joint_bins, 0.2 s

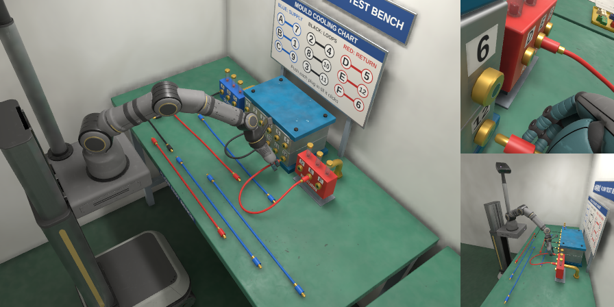R joints 27 57 11 72 126 -37 -57, 604 -249 61, 40 14 -91, -11 -97 -20, 11, tips 13 27 104, 20 52 105, 5 51 105. Torso joints 596. Base. Camera -92 -1039 1190, 37 59 -72, 84 -54 0

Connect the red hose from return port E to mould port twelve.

128 133 131 118 131 119 121 0 128 128 128 128 128 128 128 128 128 128 128 128 128
